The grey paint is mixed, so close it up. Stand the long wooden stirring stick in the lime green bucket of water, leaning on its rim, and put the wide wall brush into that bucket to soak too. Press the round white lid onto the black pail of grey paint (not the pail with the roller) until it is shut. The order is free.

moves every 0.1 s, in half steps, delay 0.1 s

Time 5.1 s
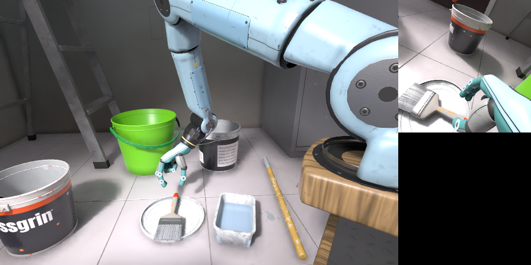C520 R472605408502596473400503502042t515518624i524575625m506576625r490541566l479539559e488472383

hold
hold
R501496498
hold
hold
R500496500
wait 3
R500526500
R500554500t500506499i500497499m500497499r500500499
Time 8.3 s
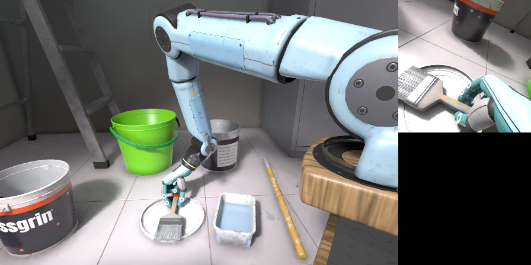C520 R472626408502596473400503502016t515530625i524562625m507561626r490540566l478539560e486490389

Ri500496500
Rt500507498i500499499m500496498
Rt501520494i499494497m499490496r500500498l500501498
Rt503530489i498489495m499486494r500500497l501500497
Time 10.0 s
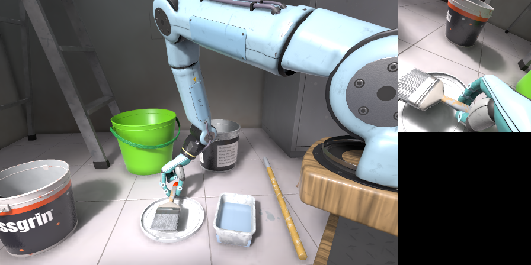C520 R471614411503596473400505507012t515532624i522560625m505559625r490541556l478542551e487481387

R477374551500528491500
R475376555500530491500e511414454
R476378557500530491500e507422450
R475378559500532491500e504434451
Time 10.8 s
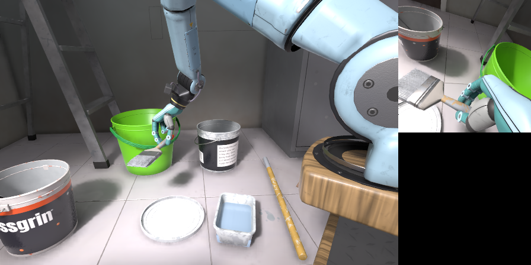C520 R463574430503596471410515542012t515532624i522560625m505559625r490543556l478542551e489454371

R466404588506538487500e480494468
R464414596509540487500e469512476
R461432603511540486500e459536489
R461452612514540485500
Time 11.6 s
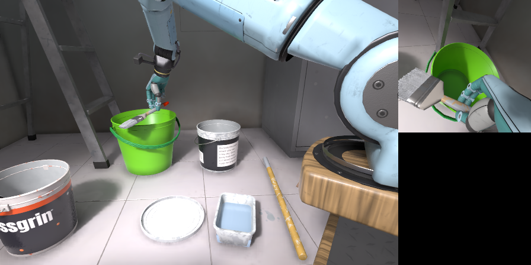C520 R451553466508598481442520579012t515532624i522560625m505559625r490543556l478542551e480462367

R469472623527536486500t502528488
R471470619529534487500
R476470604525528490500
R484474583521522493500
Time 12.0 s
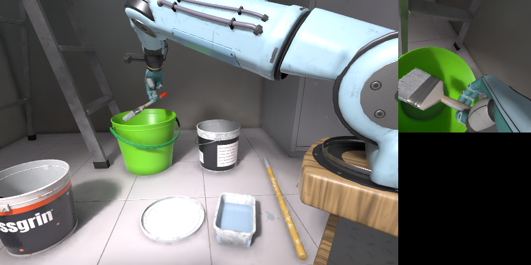C520 R446548487514599494461511591012t515532624i522560625m505559625r490543556l478542551e476479374

R491482556515514496500
R495490529
hold
hold
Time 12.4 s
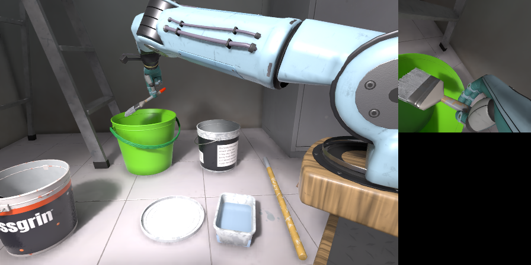C520 R444545497516599500469505595012t515532624i522560625m505559625r490543556l478542551e478489381

hold
hold
R500496500
hold
R501512498500502500500
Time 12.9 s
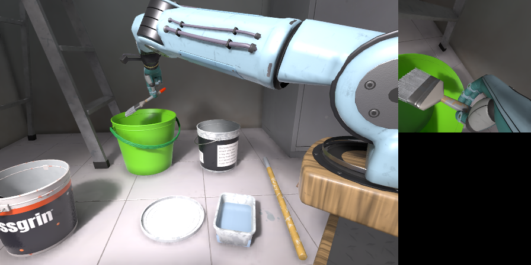C520 R444546497516599501469505595012t515532624i522560625m505559625r490543556l478542551e478489381

R504540497499502502500
R504574497498504504500
R504602497498504504500
R504620495497506505500e487564500
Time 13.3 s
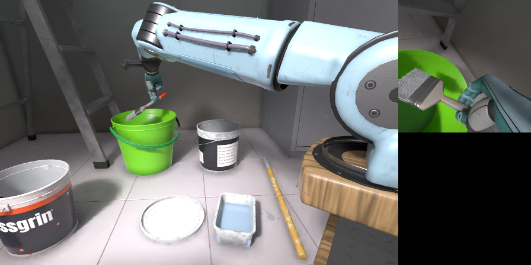C520 R444553497515599500470505595012t515532624i522560625m505559625r490543556l478542551e478491381

R504632495499506506500t501528489e488570503
R504632495499506506500
R504632495499506506500
R504630495497506505500
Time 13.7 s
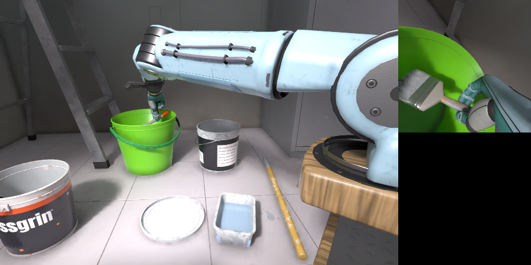C520 R445576496512599498473505596012t514532624i522560625m505559625r490543556l478542551e476502382

R504628495497506505500
R504616495498506504500
R504594497
R502572496499502502500
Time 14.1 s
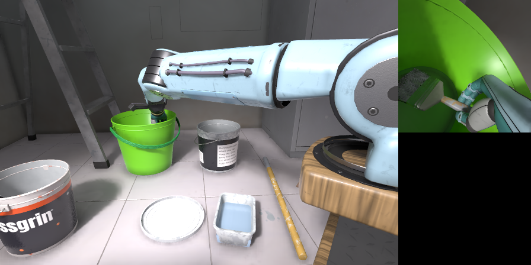C520 R445597495510599496477506597012t514532624i522560625m505560625r490543556l478542551e477514384

R503554499e512546508
R503544499e509542504
R500538500e511538505
R500530500t500515496i500493498m500492497
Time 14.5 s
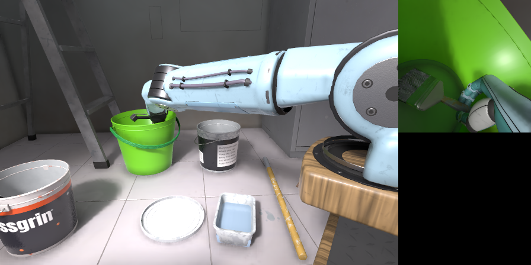C520 R446608495510599496477506597012t514532624i522560625m505560625r490543556l478542551e479523386

Rt501500500i500500501m500499500
Rt500499500i500501500m500501500
hold
Rt500500499i500501499m500501499
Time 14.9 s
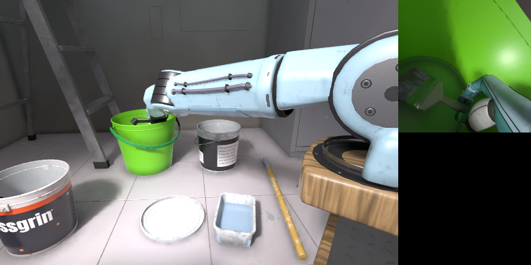C520 R446611495509599496477506597016t515530625i523561625m505561625r490543556l478542551e481526386

Ri500501500m500501500
Rt500496500i500505500m500505500
Rt500493500i500508500m500509500r500499502l500499501
Rt500494500m501507500r500498506l501498505
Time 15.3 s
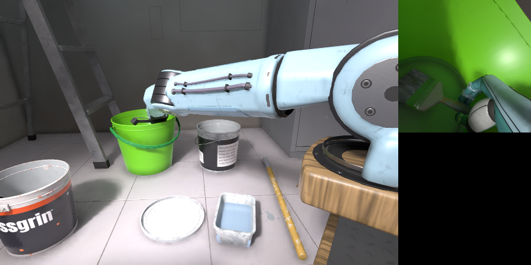C520 R446611495509599496477506597021t514528624i523564625m505564625r490543556l478542551e481526386

Rt500497500i501503500r500498505l500498504
Rr500498507l501498506
Rt501501500
Rr500500504l501500504
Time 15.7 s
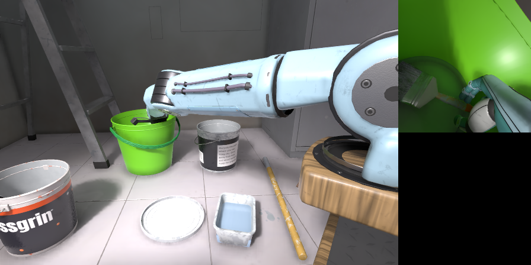C520 R446611495509599496477506597031t514523624i524569625m506569625r490540563l478539556e481526386

Rr500500502l500500502
hold
Rr500500501
hold
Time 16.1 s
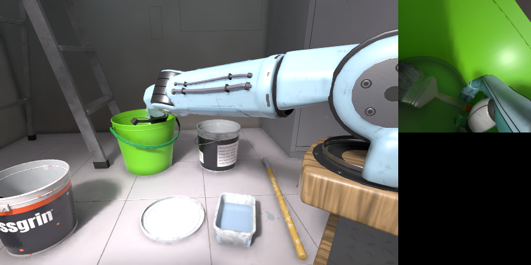C520 R446611495509599496477506597030t515524624i524569625m506569625r490540565l478539559e481526386

hold
R501468498t500502500i500498500m500497500
R500436500t500506499m500497499r500500499
R498396499t500500501i500500501m500499500r500499500
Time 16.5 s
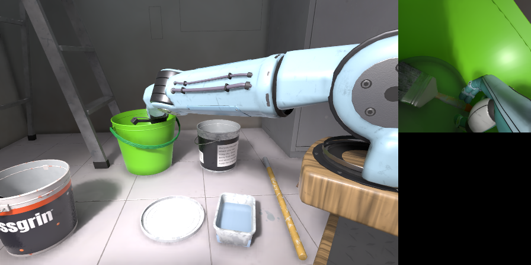C520 R446609495509599496477506597028t515525624i524568625m506568625r490540566l478539559e480525386

R498376499t500501500i500500501m500499500r500499500
R501364498t501511498i499494499m500494499r500500499l501500499e479414479
R501360498t500501500i500499500m500500501r500501500l501500500
R501360494501498498500
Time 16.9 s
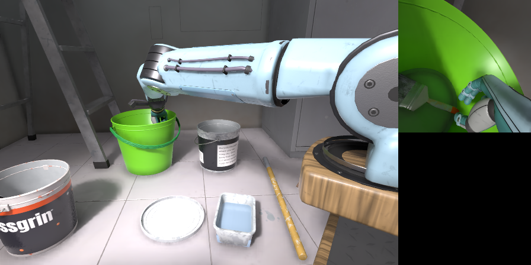C520 R446589495509599496477506597018t516531623i523565625m506564624r490540565l479539559e477512383

R503360490503494495500m500503501r500500501l500500501
R505366476506486487500i500501500
R507378463508480479500
R510408452509472473500e470426434
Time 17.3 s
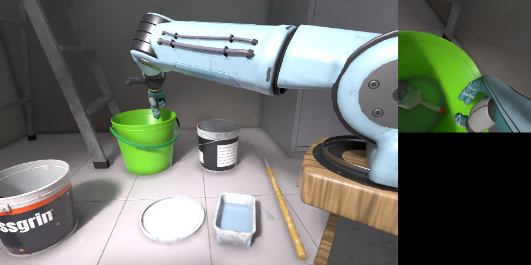C520 R446566493513599499473505596024t515527624i524567626m506567625r490540566l479539560e474497379

R513438446510468471500e468440429
R516464441510466471500e468448429
R520476436509464473500e474444430
R523488431506462474500e485436435
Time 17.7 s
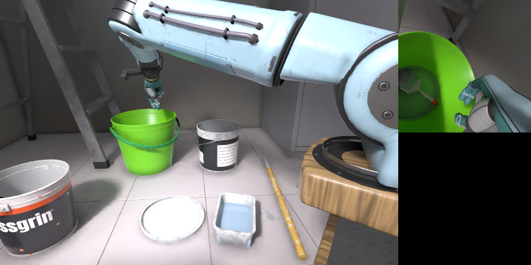C520 R449556484528596508456505590024t515527624i524567625m506567625r490540566l479539560e469485367

R526496428503460475500
R529502427501458476500
R532508425499456479500
R535514424496456480500
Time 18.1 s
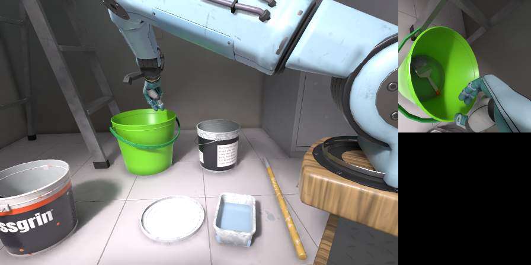C520 R454555473539590518438511577024t515527624i524567625m506567625r490540566l479539560e468473357

R536520422493456483500
R539524421490456484500
R540528422488456488500e569418518
R540532422486456489500e575426528
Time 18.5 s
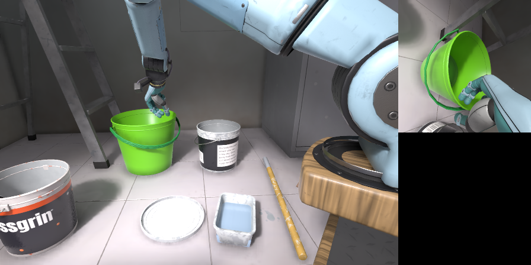C520 R460559460542587525422521558024t515527624i524567625m506567625r490540566l479539560e476457355

R540536422485456490500e578438536
R542538423482456491500e579448543
R541540424482456491500e577460547
R543544425481458493500e574470549
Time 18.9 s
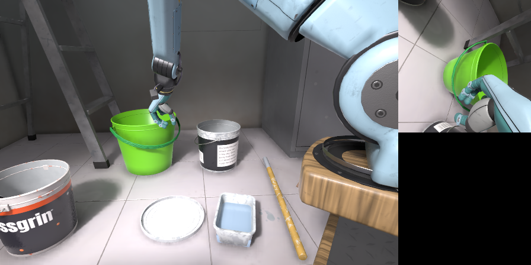C520 R467566447540587528411530534024t515527624i524567625m506567625r490540566l479539560e489445360

R542546427480458495500
R544550428478458496500
R542550432479458498500
R543554434478458500500
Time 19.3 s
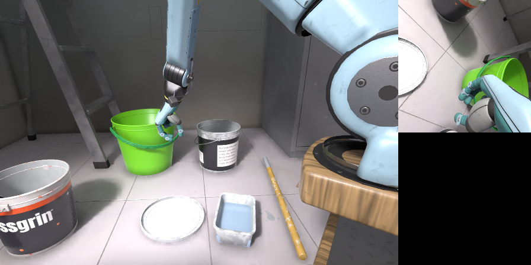C520 R474574435536589528407536508024t515527624i524567625m506567625r490540566l479539560e501441368

R544556437477458502500
R542560441476458504500
R543564443477458506500e543536563
R540566450478460509500e543544568
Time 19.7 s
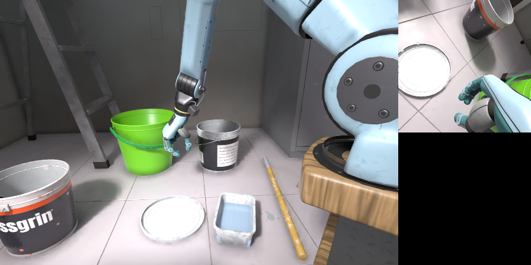C520 R481584424529593524408534480024t515527624i524567625m506567625r490540566l479539560e511443379

R540568455477462511500e540554569
R539570461475462515500e543564572
R538572467474464516500
R535574475475466519500
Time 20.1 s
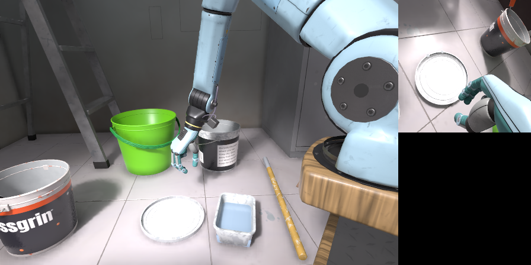C520 R487597416518597516414524455024t515527624i524567625m506567625r490540566l479539560e518451390

R529570481475470519500
R526560488480476519500
R519544494484482514500
R511526496491490509500
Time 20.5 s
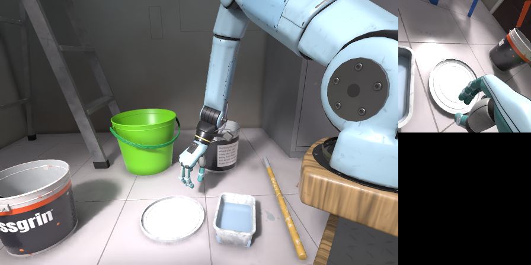C520 R492608413505600505421507439024t515527624i524567625m506567625r490540566l479539560e525464401

hold
hold
hold
R500498500500500500500
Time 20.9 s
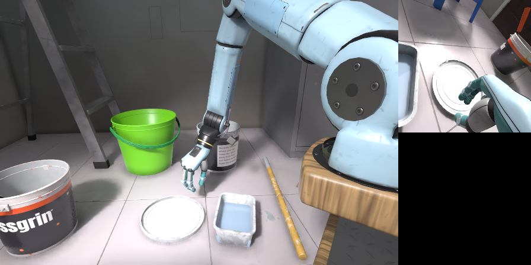C520 R492611412502600502423503436024t515527624i524567625m506567625r490540566l479539560e527469404

hold
R500512500
R500538500
R500560500
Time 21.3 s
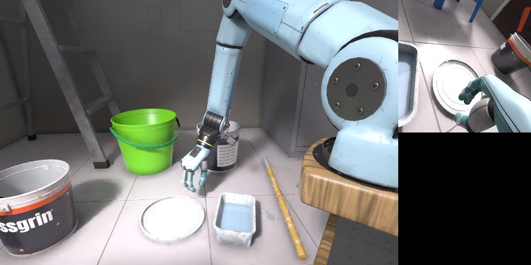C520 R492612412502600502423503436024t515527624i524567625m506567625r490540566l479539560e527469405

R500566500e510566529
R500558500e518558527
R500544500e523546522
R502536501e524538519
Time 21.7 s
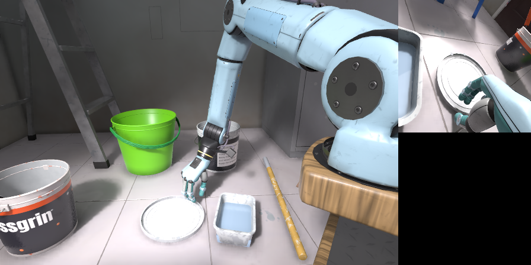C520 R492623412502600502423503436024t515527624i524567625m506567625r490540566l479539560e528479409

R500528500e522532515
R500522500e514528511
R499512502e508516506
Re503510504
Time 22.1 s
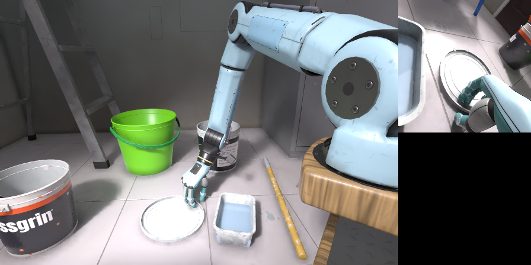C520 R492627412502600502423503436023t515527624i524566625m506566625r490540566l479539560e532485412

Rt500502500i500500501m500499500
Rt500505500i500497500m500496500
hold
Rt500505500i500496500m500496500
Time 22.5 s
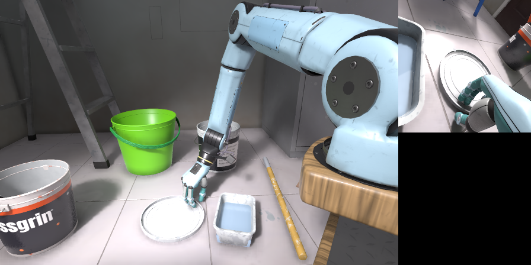C520 R492628412502600502423502436018t515530624i524564625m506563625r490540566l479539560e532485412

Rt500504500i500498501m500496501
Rt500504500i500498501m500496501
Rt500504500i500497500m500496500
Rt499500500i500497500m500496500
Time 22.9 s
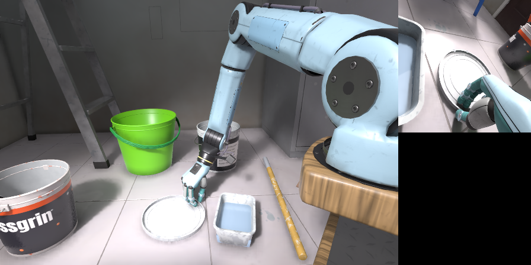C520 R492628412502600502423503436008t515534624i523559625m506557625r490540566l479539560e532485412

R503504499t500499500i501497501m500496501
Rm500496501
Ri501498501m500496501
Ri500497501
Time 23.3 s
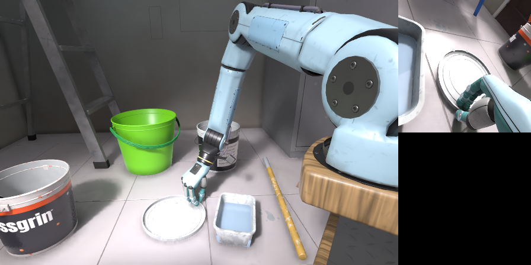C520 R492628412502600502423503436004t515533625i523553625m506552625r490540566l479539560e532485412

Rt500509498i499499500m500498499
Rt502523491i498493496m499492494r500500497l500500498
Rt504535483i497488492m499486490l501500497
Rt505535482i497486492m499487491r500500497
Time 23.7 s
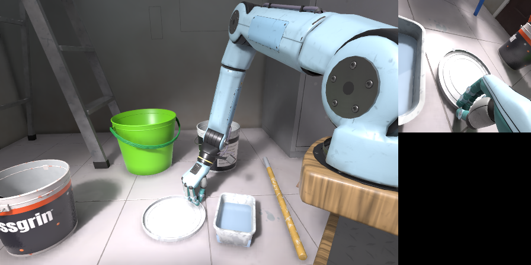C520 R492628412502600502423503436000t515537624i523550624m506549623r490540565l479539559e532485412

Rm499486492r500500497l501501497
Ri497487494r500500497
Rr500500497l500500498
Rt504532483r500500497l500500498
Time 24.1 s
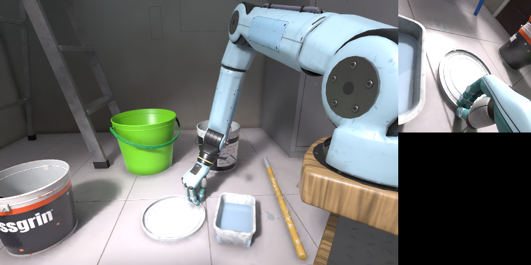C520 R492628413502600502423503436000t516539623i524549623m506548623r490540561l479540555e532485412

hold
R501502498500498500500t503533482i495489494r500501497l500501498
hold
hold
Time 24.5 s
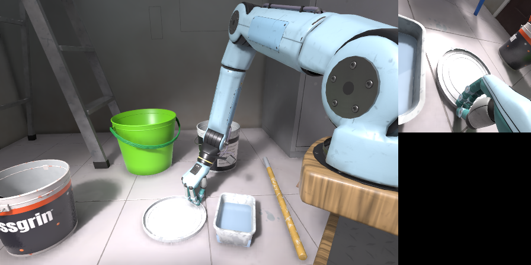C520 R492628413502600502423503436000t516538623i525549623m506548623r491540558l479540553e532485412

R499480497506500492500r499501499l500501499
R495456496515500483500
R493428492522500473500
R488412492527500467500t504532483i495487494m498485491r500501499l500501499
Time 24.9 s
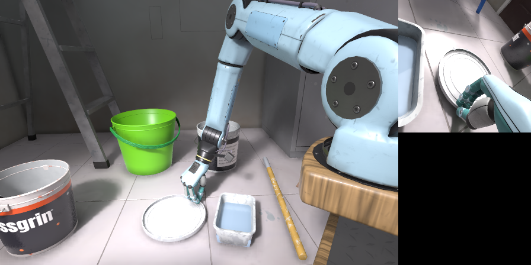C520 R492624412508599507424510436000t516539623i524550623m506549624r490541557l478541552e530482410

R487406489531502464500
R486408489533502460500
R486412487533502460500i501485492m498487491r500501499
R483418485533500460500e350428347
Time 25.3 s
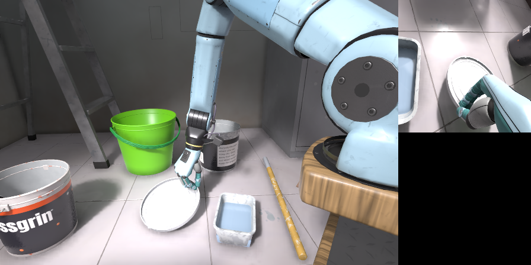C520 R491609411528593523428537441000t516539623i518551624m506547623r490542556l478542551e514463396

R481422484533502460500
R479426483531502459500t501532483i495488494
R477430484531502459500
R477436482531502459500
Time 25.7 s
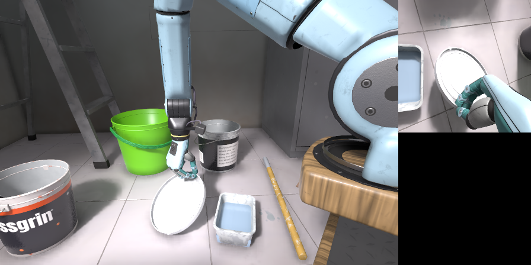C520 R489596409548579539439562450000t517539623i525549623m507549624r490543556l478542551e490452370

R477442482533502460500
R478444485532502462500
R486434506530500466500e422550350
R496420531527498473500e451536391
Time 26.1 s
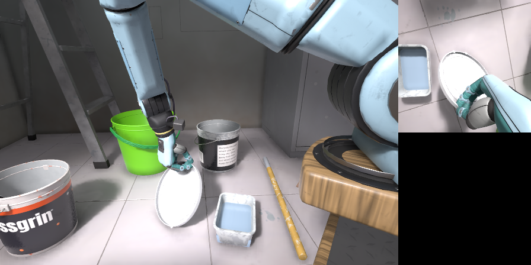C520 R486586407564558550454581464000t516539623i524550624m507549624r490543556l478542551e470456341

R510408561520496481500e483510445
R521402579515494487500e504488487
R529400592512494490500e516478512
R531398595511494492500e517478520
